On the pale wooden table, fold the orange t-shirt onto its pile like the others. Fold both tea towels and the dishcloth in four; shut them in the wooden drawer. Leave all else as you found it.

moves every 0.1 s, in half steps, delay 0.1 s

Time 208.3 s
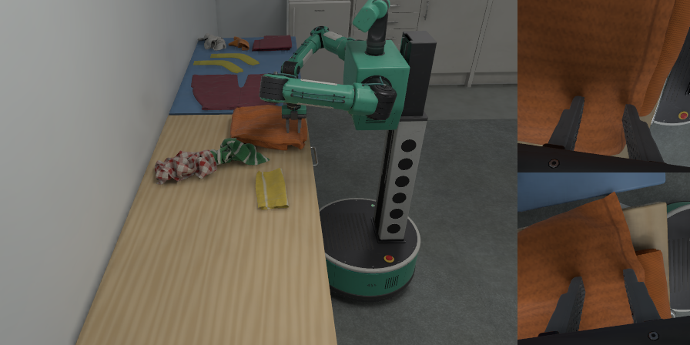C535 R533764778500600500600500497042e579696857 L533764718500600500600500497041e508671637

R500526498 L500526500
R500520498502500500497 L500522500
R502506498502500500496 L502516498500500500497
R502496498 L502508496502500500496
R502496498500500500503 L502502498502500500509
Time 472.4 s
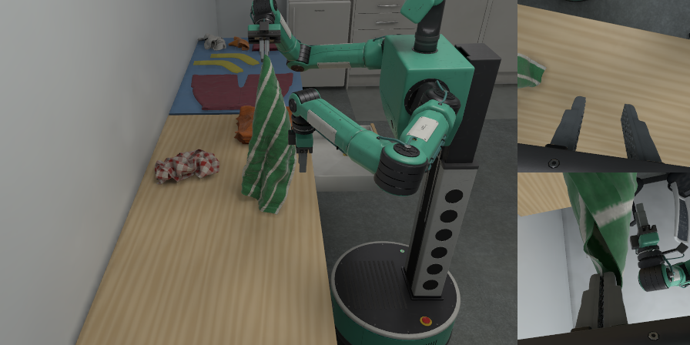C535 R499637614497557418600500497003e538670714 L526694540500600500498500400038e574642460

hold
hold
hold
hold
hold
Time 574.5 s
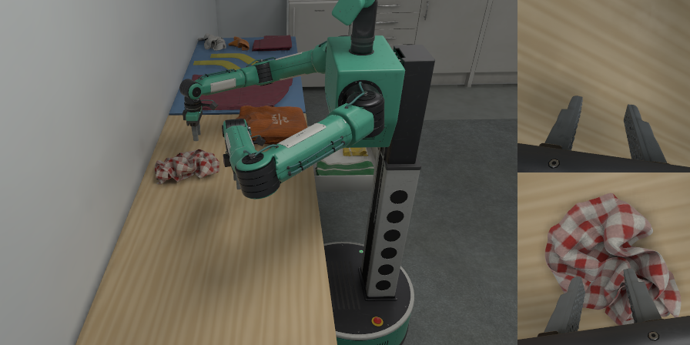C535 R425739670501600500494500400042e500691725 L474734575500600500526500403045e494663487

R464492548 L498476471500478500500
R475494535500498500500 L499480480500484500500
R490496517500498500500
hold
L502500500
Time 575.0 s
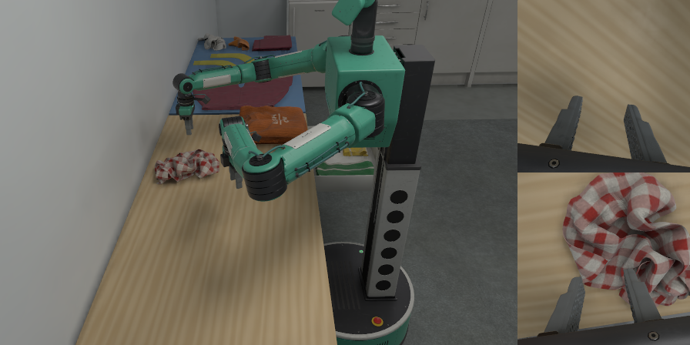C535 R418738680501600500497500400042e499688725 L473730570501600500540500408045e498660481

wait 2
R502498500
R500506502500500500497
R495520505e497500494
R491536511
R486550514500500502500
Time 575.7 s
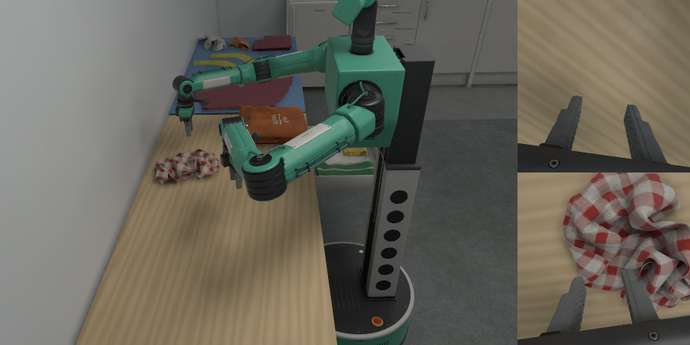C535 R417742681501600500497500400039e499688725 L473730569501600500539500408045e498660481

R484560516500500502497
R484560516
R484560516
R484560516
R486554514500500502497
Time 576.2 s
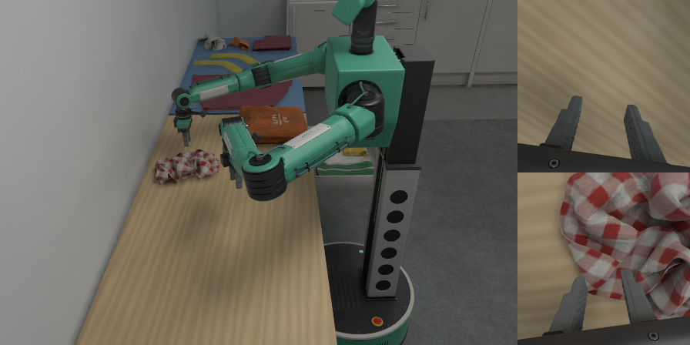C535 R412758685500600500497500400036e499693721 L473730570501600500539500408045e498660481

R491540511
R495522505
R500508502
hold
hold
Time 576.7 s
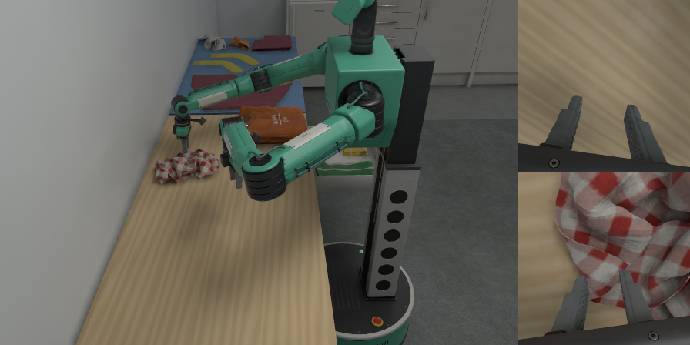C535 R410766687500600500498500400033e498696717 L473730570501600500539500408045e498660481

R502496500
hold
hold
R502496500
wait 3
R502508500
R502518500
R504524499
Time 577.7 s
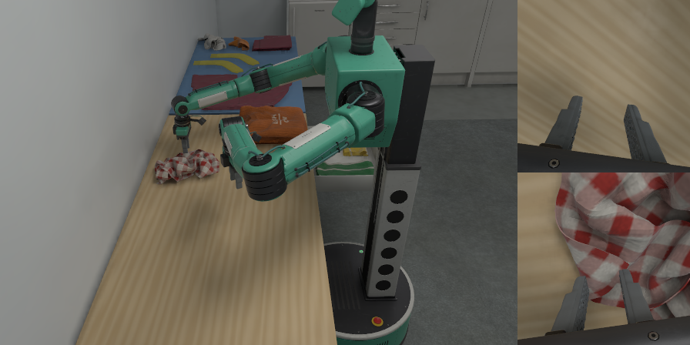C535 R410767687499600500497500400033e498696717 L473730570501600500539500408045e498660481

R504524499
R504524499
R502522500500502498500
R502512500
hold
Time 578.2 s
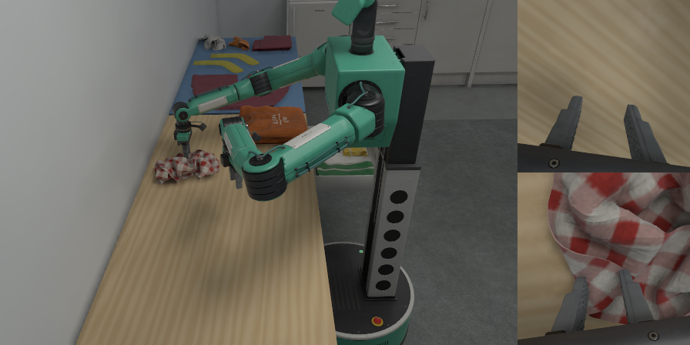C535 R410773687500600500497500400033e498699714 L473730570501600500539500408045e498660481

hold
hold
R502504500
R502514498
R502520498
R502518500
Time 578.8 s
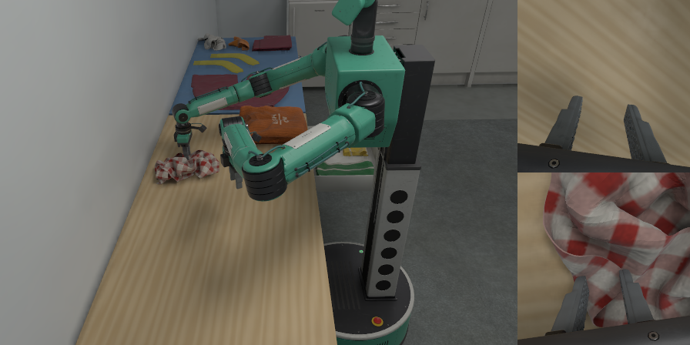C535 R410776687500600500497500400033e497699713 L473730570501600500539500408045e498660481

R504512501
R504508501 L502498500
hold
R504506501
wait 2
R504504501
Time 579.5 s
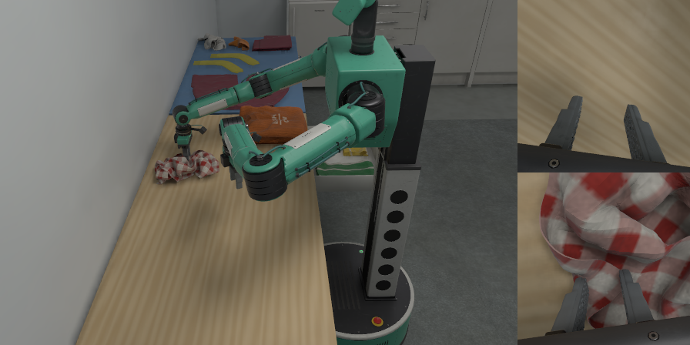C535 R410777687500600500497500400033e497700712 L473730569501600500539500408045e498660481

hold
hold
hold
R504506501502500500500
hold
R504504501
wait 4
R504504501500500500494
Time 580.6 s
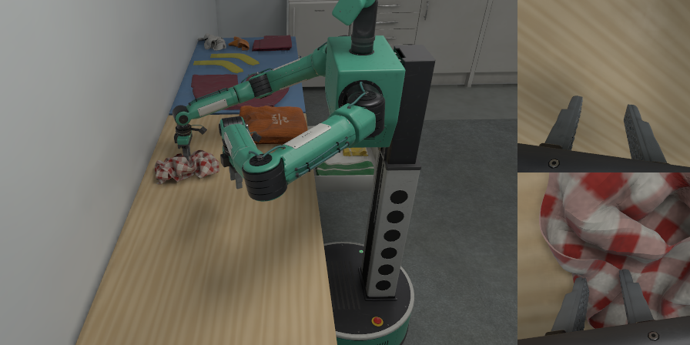C535 R410777687500600501497501400033e497700712 L473730569501600500539500408045e498660481

hold
hold
hold
R504506501500500500494
hold
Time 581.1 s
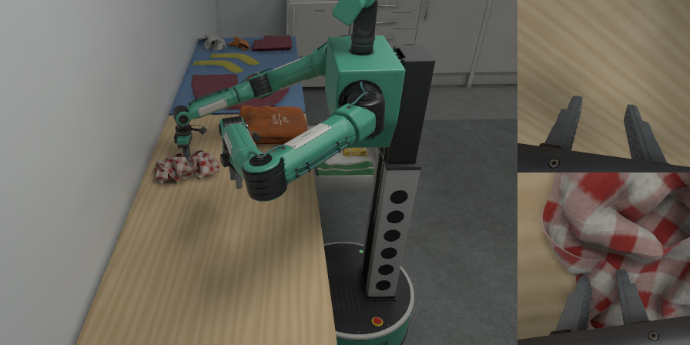C535 R410777687500600501497501400022e497700712 L473730569501600500539500408045e498660481

R504504501
hold
R504504501500500500494
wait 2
R504506501
R504506501500500500494
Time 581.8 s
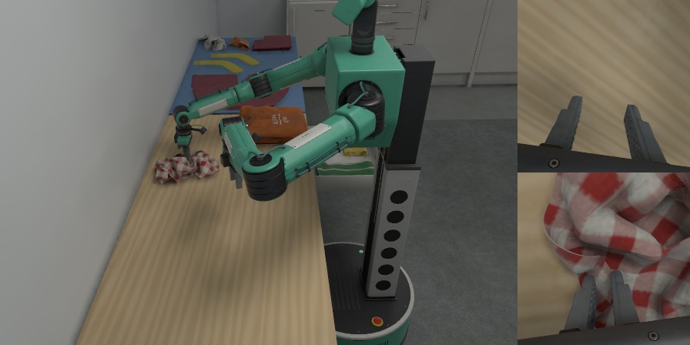C535 R410777687500600501497501400017e498700712 L473730569501600500539500408045e498660481

hold
R504504502
hold
R504506501500500498497
R504504501500500498497
hold
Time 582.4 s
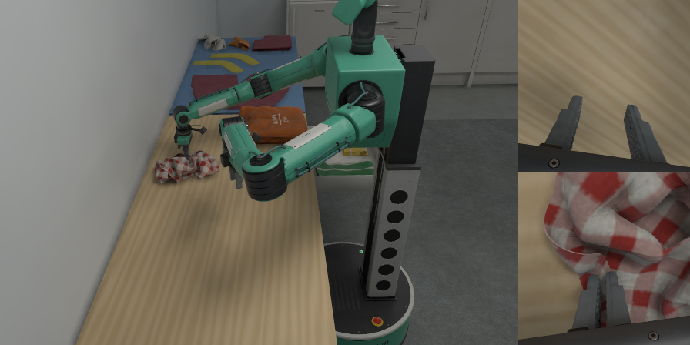C535 R410777687500600501497501400007e497700712 L473730569501600500539500408045e498660481

hold
R504506501500500500495
hold
R504504501
hold
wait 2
